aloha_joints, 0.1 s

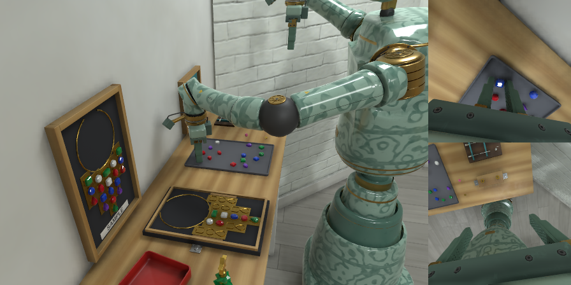R joints 126 31 -79 117 -101 126 -134, 334 -100 300, 0 0 -100, 0 -100 0, 110. L joints 84 34 -80 71 114 -108 93, 583 249 19, -1 0 -100, 39 -92 -1, 22. Torso joints 323. Base. Camera 301 1080 558, 23 -84 -49, -97 -25 -4
[1.464, 0.598, -1.399, 1.235, 1.982, -1.883, 1.623, 0.20, 2.191, 0.550, -1.376, 2.036, -1.759, 2.195, -2.331, 1.00, 0.323, 0.000, 0.000, 0.000]

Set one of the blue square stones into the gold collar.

[1.460, 0.601, -1.396, 1.240, 1.973, -1.874, 1.611, 0.06, 2.191, 0.550, -1.377, 2.035, -1.759, 2.195, -2.332, 1.00, 0.323, 0.000, 0.000, 0.000]
